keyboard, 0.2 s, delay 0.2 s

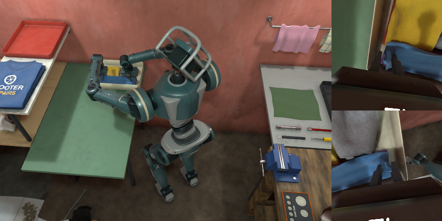R -243 1426 1379, 16 98 13, 98 -15 -11, 25. L -478 1424 1400, -13 98 14, 99 14 -8, 28. Base. Camera 2274, -1 79 61, 100 1 0

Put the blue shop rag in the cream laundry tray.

R> d2 r3 s1 L> a2 r4 x3
